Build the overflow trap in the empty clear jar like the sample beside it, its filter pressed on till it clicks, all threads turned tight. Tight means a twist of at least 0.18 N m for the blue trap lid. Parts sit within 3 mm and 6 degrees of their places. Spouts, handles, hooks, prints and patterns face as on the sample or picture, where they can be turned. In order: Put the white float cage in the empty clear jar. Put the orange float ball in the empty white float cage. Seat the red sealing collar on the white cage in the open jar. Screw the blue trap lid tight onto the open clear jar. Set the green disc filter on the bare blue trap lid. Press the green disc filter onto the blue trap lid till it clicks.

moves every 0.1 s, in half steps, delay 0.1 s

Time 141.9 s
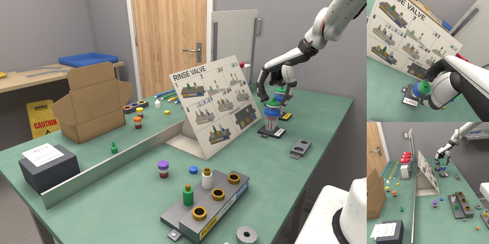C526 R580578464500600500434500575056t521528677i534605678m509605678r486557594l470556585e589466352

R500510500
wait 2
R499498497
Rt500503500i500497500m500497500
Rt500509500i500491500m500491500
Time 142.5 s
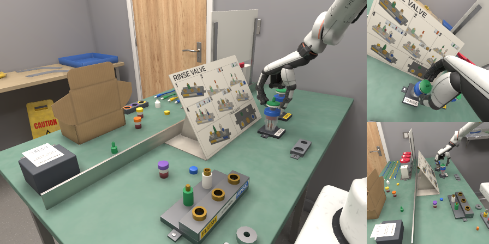C526 R580580464500600500434500575056t521528677i534605678m509605678r486557594l470556585e589466353

Rt500502500i500499500m500499500
Rt501510498i499496499m500496498r500501497l500500498
Rt500499500i500496500m500496500r500501500l500499500
Rt500498500i500495500m500496500r500500501l500500501
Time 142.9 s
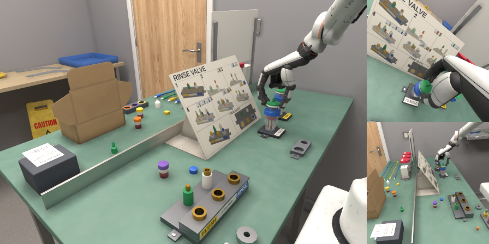C526 R580580464500600500434500575047t521533676i534601678m509601678r486557593l470556584e589466353

Ri500501501m500501501
Rt500509499i499498499m500498499r500500499l501501499
Rt501519496i499493498m500494497r500500496l501500496
Rt502526494i499488497m499489496l501501496
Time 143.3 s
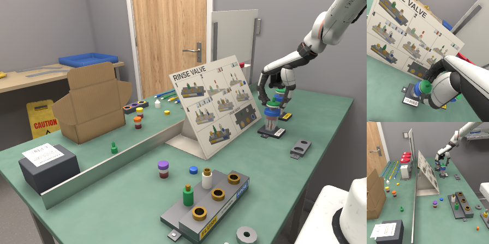C526 R580580464500600500434500575044t521533676i533598678m509598678r486557594l470556585e589466353

Rr500500496l501501496
Ri499488497m500489497r500500496l501501496
Rm500490497r500500496
Rr500501496l500501497
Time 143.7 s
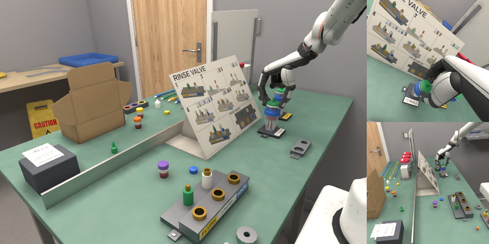C526 R580580464500600500434500575040t521536676i534597678m508596677r486557589l470557580e589466353

Rt502524494r500501496l500501497
hold
R498496499r499501496l500501497
R498494499
